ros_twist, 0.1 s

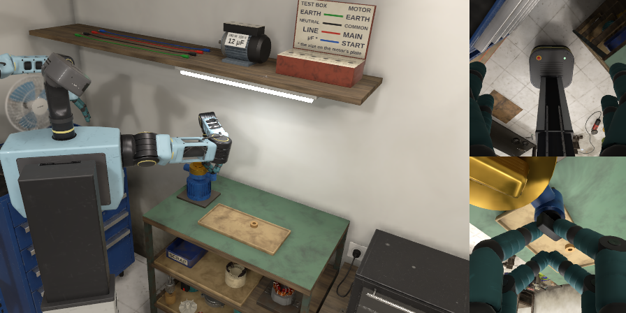R 384 -533 178, -33 -9 -94, 28 -96 -1, 7, tips 16 -11 132, 19 12 130, -19 6 130, -19 -4 130. L 473 41 416, 0 0 -100, 0 -100 0, 112, tips 19 66 131, 19 -66 131, -19 -66 131, -19 66 131. Base. Camera -1115 -223 1038, 86 -23 -46, -24 -97 4

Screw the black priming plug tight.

right_twist: {linear: {x: 0.001, y: -0.001, z: 0.004}, angular: {x: 0.00, y: 0.00, z: -0.03}}
right_gripper: {position: 0.000}
right_thumb: {thumb_x: -0.009, thumb_y: -0.061, thumb_z: 0.038}
right_index: {index_x: 0.025, index_y: 0.070, index_z: 0.040}
right_middle: {middle_x: 0.000, middle_y: 0.075, middle_z: 0.040}
right_ring: {ring_x: 0.000, ring_y: -0.075, ring_z: 0.045}
left_twist: {linear: {x: 0.000, y: 0.000, z: 0.000}, angular: {x: 0.00, y: 0.00, z: 0.00}}
left_gripper: {position: 0.112}
left_thumb: {thumb_x: 0.000, thumb_y: 0.000, thumb_z: 0.000}
left_index: {index_x: 0.000, index_y: 0.000, index_z: 0.000}
left_middle: {middle_x: 0.000, middle_y: 0.000, middle_z: 0.000}
left_ring: {ring_x: 0.000, ring_y: 0.000, ring_z: 0.000}
cmd_vel: {linear: {x: 0.000, y: 0.000}, angular: {z: 0.00}}
